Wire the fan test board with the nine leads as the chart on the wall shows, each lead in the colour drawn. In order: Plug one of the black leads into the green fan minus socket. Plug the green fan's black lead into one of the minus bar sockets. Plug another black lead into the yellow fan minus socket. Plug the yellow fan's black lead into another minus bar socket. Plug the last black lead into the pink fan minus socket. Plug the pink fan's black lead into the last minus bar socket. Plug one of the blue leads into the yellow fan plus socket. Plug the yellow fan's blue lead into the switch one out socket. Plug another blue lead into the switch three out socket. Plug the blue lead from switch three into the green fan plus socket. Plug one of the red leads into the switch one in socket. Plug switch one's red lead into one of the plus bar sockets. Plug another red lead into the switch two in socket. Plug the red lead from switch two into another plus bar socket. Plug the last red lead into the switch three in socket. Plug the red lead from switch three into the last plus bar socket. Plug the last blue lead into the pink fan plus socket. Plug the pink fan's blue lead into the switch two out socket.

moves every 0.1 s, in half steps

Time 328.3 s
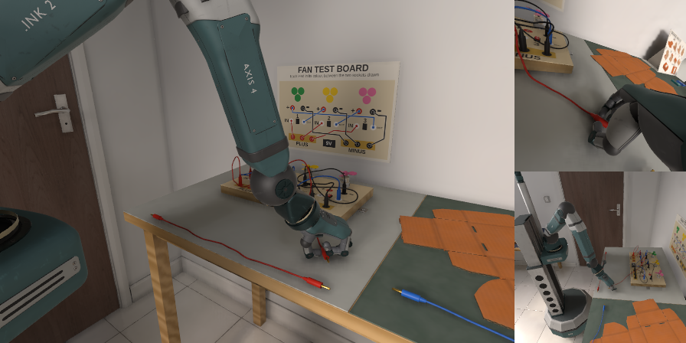C518 R533591389497597526599500511002t518534606i519559608m506543574e476460354

Ri500495500
Rt500499499i500498499
Rt500501498i500497498m500500497
R500502500498498500500t500502498
R500500500496494498500t501504498i501496498m500500497
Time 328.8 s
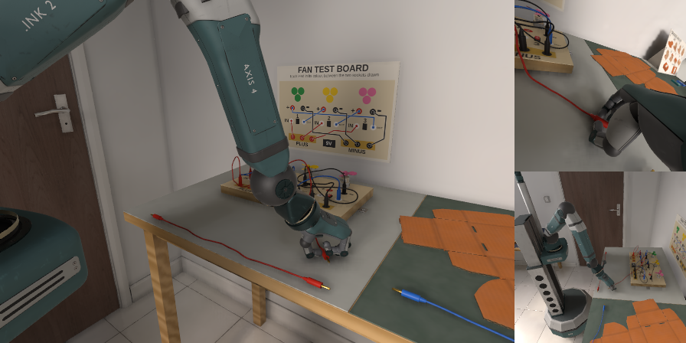C518 R533592389497597525599500512000t518535606i519557607m507544572e476460354

R500500502492488496500m500500497
R500500502488482493500t500503499m500500497
R500500502484478491500t500502500i500499500m500500497
R500498500482474489500m500500497
R500498500480472489500
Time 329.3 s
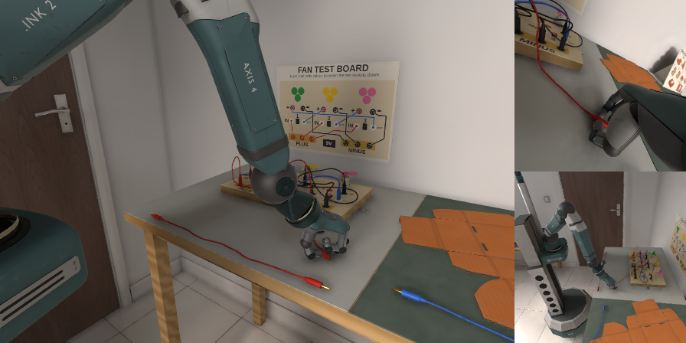C518 R533591388500599514596496529000t518535606i519557608m507544568e475460354

R500500502480470489500m500501500
R500500502480470489500
R500500502481472487500
R500500502481472487500
R500500502480472489500
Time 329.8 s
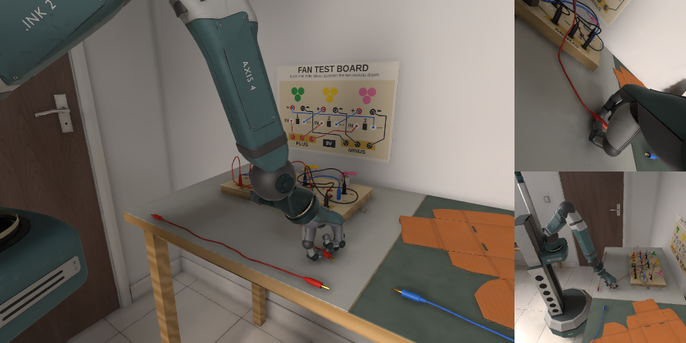C518 R534591388510599497584494553001t518535606i519557608m507544568e475460355

R500500502480472489500
R500500502480470489500
R498500502481472487500
R498500500480474489500
R498502500484478491500
